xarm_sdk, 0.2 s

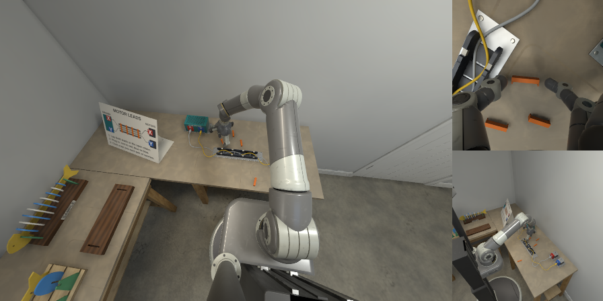R 619 284 833, -4 10 -99, 84 55 2, 64, tips 0 -47 175, 30 126 156, 0 40 178, -30 126 156. Base. Camera 8 166 1693, 52 8 -85, 15 -99 0
arm.set_servo_cartesian([618.6, 284.5, 833.1, 178.7, -5.9, 123.2])
arm.set_gripper_position(356)
arm.move_thumb(0.0, -47.0, 175.4)
arm.move_index(30.3, 126.0, 155.5)
arm.move_middle(0.0, 40.2, 177.8)
arm.move_ring(-30.3, 125.9, 155.9)
base.move(0.0, 0.0, 0.0)

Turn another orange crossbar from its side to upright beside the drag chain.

arm.set_servo_cartesian([620.6, 287.3, 824.9, 178.4, -1.8, 122.7])
arm.set_gripper_position(359)
arm.move_thumb(0.0, -47.6, 175.5)
arm.move_index(30.3, 126.1, 155.5)
arm.move_middle(0.0, 40.5, 177.8)
arm.move_ring(-30.3, 127.7, 154.2)
